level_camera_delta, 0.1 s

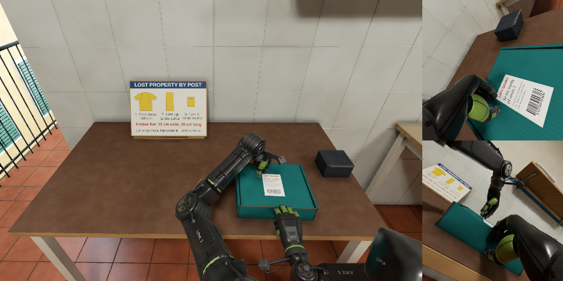R 231 724 503, -1 64 77, 1 -77 64, 25, tips 15 27 124, 21 67 125, 4 66 125, -13 67 121, -28 69 109. L 201 677 685, -7 100 -3, -62 -6 -78, 18, tips 15 -31 124, 21 -64 126, 4 -63 125, -13 -64 122, -28 -66 109. Base. Camera 1572, 0 60 80, 100 1 0

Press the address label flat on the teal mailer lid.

R500500500500500500501t500500500m500500500r500500500l500500500 L500504502500500500501t500500500i500500500m500500500l500501500 B500500500
